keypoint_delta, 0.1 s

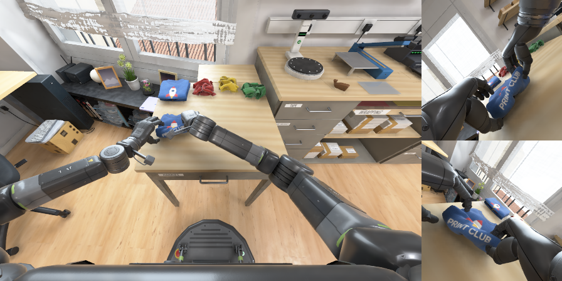R -108 502 445, -16 95 26, -36 -30 88, 4, tips 17 41 122, 21 61 126, 3 60 124, -12 55 122, -27 57 109. L -230 496 413, 18 80 58, -23 61 -76, 57, tips 15 -11 125, 21 -83 125, 4 -83 125, -13 -83 122, -28 -85 110. Base. Head 0 49. Camera 1324, 0 80 59, 100 0 0

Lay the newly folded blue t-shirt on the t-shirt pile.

R500499500498499505502502497t501513495i500489497m500496498r500500500l500501500 L502511503500498503500496502t500500500m500500500r500500500l500500500 B500500500
